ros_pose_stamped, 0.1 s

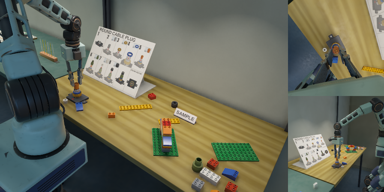R 439 318 102, -1 1 -100, 95 -32 -1, 25. Base. Camera -255 -509 661, 73 45 -52, 56 -83 6
pose: {position: {x: 0.4386, y: 0.3185, z: 0.1020}, orientation: {x: -0.813, y: -0.582, z: 0.001, w: 0.005}}
gripper: {position: 0.0254}
base: {forward: 0.0000, left: 0.0000, turn_left: 0.000}

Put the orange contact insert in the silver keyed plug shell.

pose: {position: {x: 0.4385, y: 0.3171, z: 0.0990}, orientation: {x: -0.813, y: -0.582, z: 0.002, w: 0.006}}
gripper: {position: 0.0199}
